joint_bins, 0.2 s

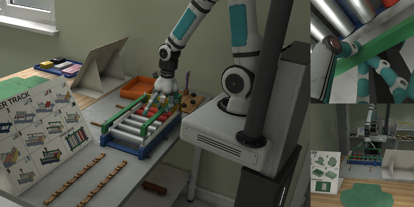R joints 5 7 142 0 30 164, 386 -31 145, 1 0 -100, -98 -18 0, 14, tips 0 -16 145, 112 -37 129, 6 13 145, -7 13 145, -111 -36 129. Torso joints 692. Base. Camera -289 1046 756, 51 -75 -42, -81 -58 7

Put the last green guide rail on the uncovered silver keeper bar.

129 130 130 128 125 127 0 128 128 128 128 128 128 128 128 128 128 128 128 128 128 128 128 128 128 128
